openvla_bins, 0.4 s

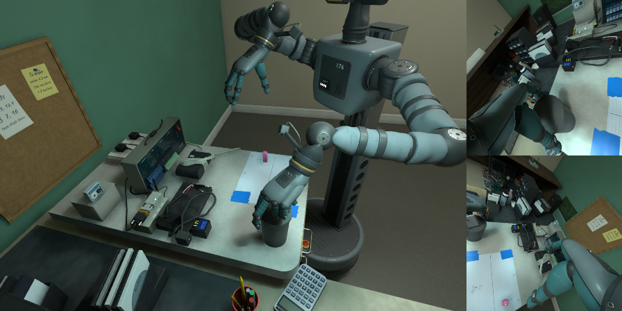R 51 -179 734, 8 78 62, -88 35 -32, 96, tips 15 -12 123, 21 106 124, 4 106 125, -13 107 122, -28 104 102. L 108 143 626, 9 79 61, 86 -37 35, 96, tips 15 12 123, 23 -106 124, 6 -106 125, -10 -40 66, -21 -39 60. Camera 1455, -8 -79 -61

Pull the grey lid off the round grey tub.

106 137 157 91 142 115 236 128 135 130 128 122 129 128 124 128 128 123 128 128 125 130 128 128 128 128 128 128 225 128 120 129 129 138 129 128 135 128 128 128 128 128 128 128
